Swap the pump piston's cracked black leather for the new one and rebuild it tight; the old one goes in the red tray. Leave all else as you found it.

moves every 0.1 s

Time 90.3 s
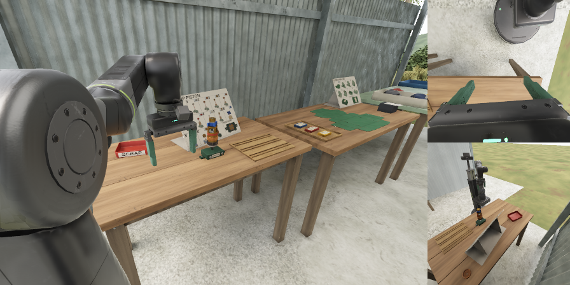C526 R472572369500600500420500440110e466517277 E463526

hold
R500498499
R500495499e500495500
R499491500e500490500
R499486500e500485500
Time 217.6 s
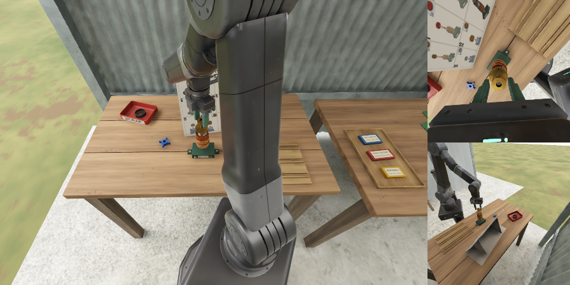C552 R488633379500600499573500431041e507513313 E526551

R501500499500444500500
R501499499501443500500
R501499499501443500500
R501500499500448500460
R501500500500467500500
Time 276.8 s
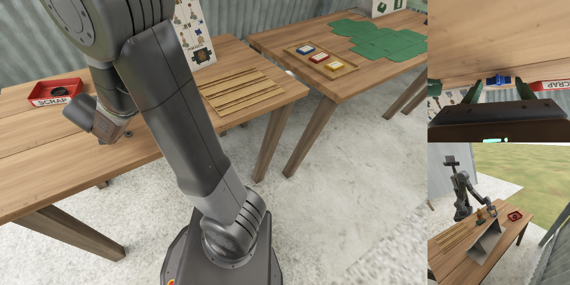C552 R408619382477561575404500471069e474516308 E511551

R501500500500500500460
R501499499500500500460
R500499499500500500490
R500499500500500500490
R501500500500500500490
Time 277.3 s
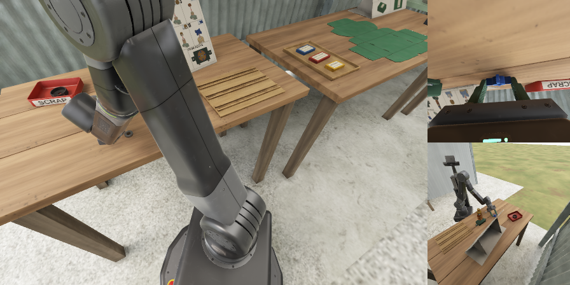C552 R407619382477562575404500471053e474516308 E511551

hold
hold
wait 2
R501493500
R500486500499500500500
R500482497495503503500
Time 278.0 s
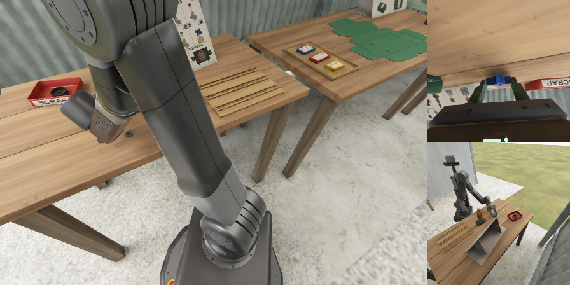C552 R407616382477562575404500471053e476515307 E511551

R499483492490505505500
R497487488484507508500
R496493484480509510500
R495497483478511511500
R495499482477511511500
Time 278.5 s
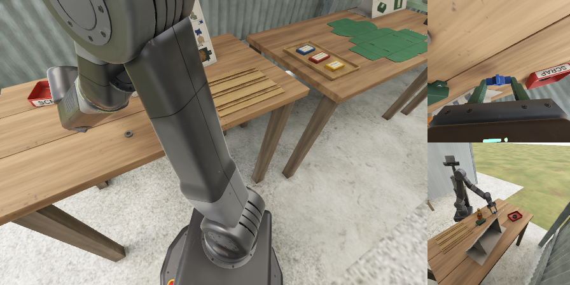C552 R406611376476576560403481484053e481512300 E511551

R495499482477510511500
R495499481477510511500
R494499481477510511500
R494499482477510511500
R494499482477510511500
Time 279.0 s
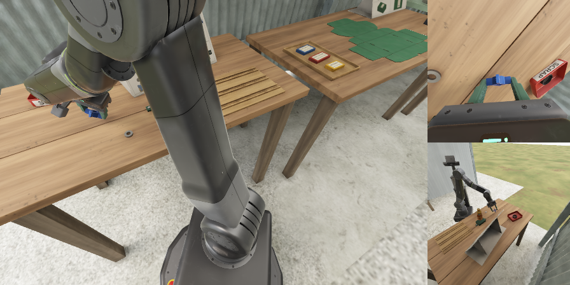C552 R402611366466590527410461518053e484511300 E511551

R494499482477510511500
R493500482477510511500
R493500483477510511500
R493500483477510512500
R494499483477510512500
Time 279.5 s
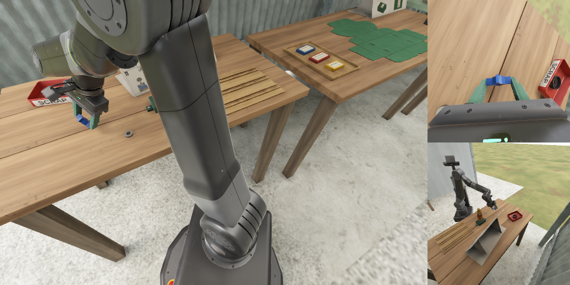C552 R398611356450587497425459551053e485511303 E511551

R494499483477510511500
R494500483477510511500
R493501484477510511500
R493501484477510511500
R494501484477510511500
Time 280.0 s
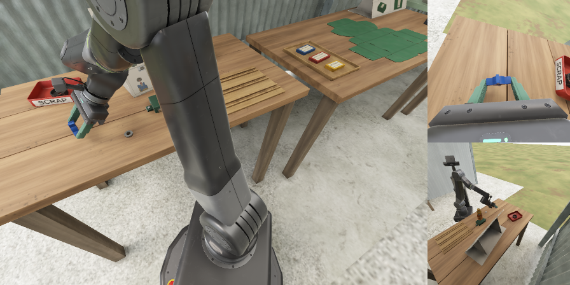C552 R394611347432569475444473578053e485512308 E511551

R494500485477510511500
R494500486478510511500
R495502487480509510500
R497505490485507508500
R498508494490504505500
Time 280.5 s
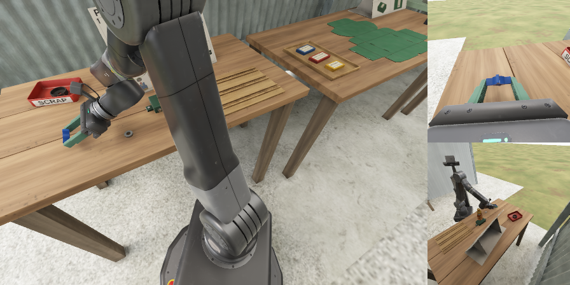C552 R391612340417544467462497592053e482515314 E511551

R500510497495502502500
R501510499
R501506500
hold
hold
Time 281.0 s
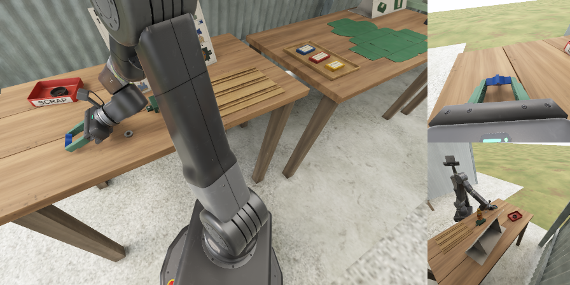C552 R390616340415541467463500593053e480517317 E511551

R501499499
hold
hold
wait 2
R501499500500500501523
hold
